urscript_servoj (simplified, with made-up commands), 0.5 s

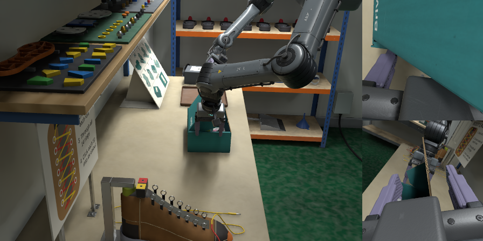R joints 31 46 -78 89 -18 50 -9, 350 -47 255, -8 100 0, 82 7 57, 70. L joints 19 40 -49 91 -59 -28 20, 373 172 95, 4 -35 -94, -100 -9 -1, 75. Torso joints 694. Base. Camera 330 1507 739, 10 -91 -41, -99 -12 1
right: servoj([0.5487, 0.8115, -1.3685, 1.5520, -0.3169, 0.8698, -0.1498])
right: rq_move(65)
left: servoj([0.3257, 0.7037, -0.8610, 1.5893, -1.0234, -0.4903, 0.3573])
left: rq_move(52)
set_torso([0.694])
set_base([0.000, 0.000, 0.0000])

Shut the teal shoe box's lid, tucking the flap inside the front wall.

right: servoj([0.5485, 0.8152, -1.3672, 1.5563, -0.3171, 0.8702, -0.1490])
right: rq_move(255)
left: servoj([0.3262, 0.6946, -0.8690, 1.5738, -1.0184, -0.5003, 0.3527])
left: rq_move(51)
